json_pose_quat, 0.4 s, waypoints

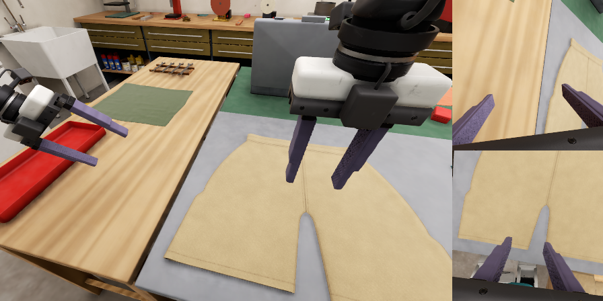R 359 -110 1088, 0 0 -100, -9 -100 0, 60. L 486 346 994, 28 -57 -77, 18 -76 63, 128. Base. Head 6 43. Camera 152 8 1322, 73 7 -68, 10 -100 0
{"right": {"position": [0.359, -0.110, 1.088], "rotation": [0.002, 0.999, -0.043, 0.001], "gripper": 0.060}, "left": {"position": [0.486, 0.346, 0.994], "rotation": [0.323, 0.931, 0.134, 0.102], "gripper": 0.128}, "base": [0.000, 0.000, 0.000], "head": [0.098, 0.750]}

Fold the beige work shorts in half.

{"left": {"position": [0.600, 0.238, 0.996], "rotation": [0.259, 0.950, 0.020, 0.175]}, "head": [0.100, 0.750]}
